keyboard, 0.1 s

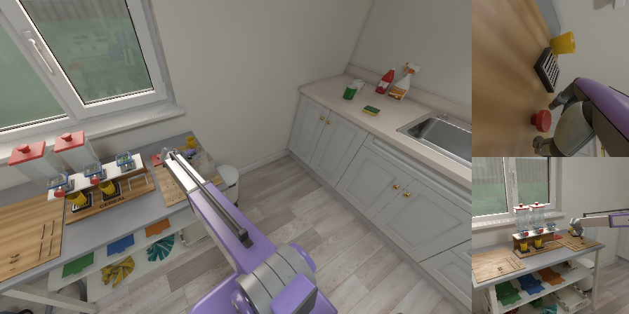R -234 834 779, 57 82 -1, 2 1 100, 29, tips 15 14 122, 15 80 123, 6 36 87, -9 32 78, -18 32 70. Base. Camera 874, 0 71 71, 100 0 0

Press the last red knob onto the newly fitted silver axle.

> f1
